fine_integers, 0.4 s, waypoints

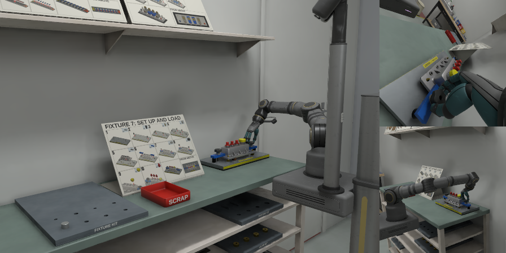R 548 -136 81, 14 1 -99, -2 100 0, 29, tips 13 18 104, 18 61 105, 3 59 106. Base. Camera -634 1307 463, 75 -64 -16, -65 -76 -1
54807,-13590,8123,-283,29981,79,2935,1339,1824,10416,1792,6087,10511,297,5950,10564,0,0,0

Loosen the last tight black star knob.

54904,-13627,8214,-264,29982,56,3013,1332,1705,10435,1808,6201,10519,317,6067,10577,5,2,1
